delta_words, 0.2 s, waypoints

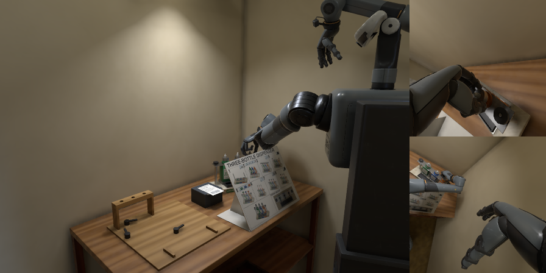R 539 -38 1251, 36 92 -18, -11 23 97, 96, tips 17 -13 122, 29 106 123, 6 107 125, -18 107 121. L 259 468 1580, -2 100 0, 100 2 -3, 31, tips 17 -23 124, 26 -71 125, 6 -70 125, -13 -40 67. Base. Camera 653, 0 23 97, 100 1 0

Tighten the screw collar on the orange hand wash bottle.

R right 1t500500500i500500500m500500500r500500500 L right 1 close 17t501488497i499508498m500505498r500500497 B500500500
